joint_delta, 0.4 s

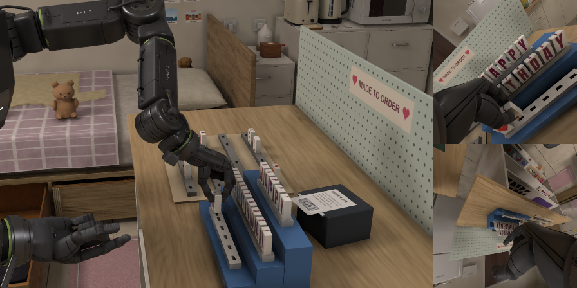R joints 34 102 -66 131 -114 -17 51, 453 -297 225, 94 22 25, 2 70 -71, 29, tips 12 11 104, 12 68 105, 5 37 62, -9 34 56, -18 33 50. L joints 101 20 -125 104 47 -71 118, 554 77 94, 10 3 -99, -95 -29 -11, 10, tips 12 -26 105, 20 -47 106, 6 -49 105, -8 -36 47, -18 -35 43. Torso joints 766. Base. Camera 650 -930 627, -9 92 -38, 99 10 1

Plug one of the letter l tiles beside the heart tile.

R500500500500500500500501t500500500i500500500m500500499r500500500l500500500 L497497499497498489510490t502487496i499507497m500504498r500500500l500500501 B500500500
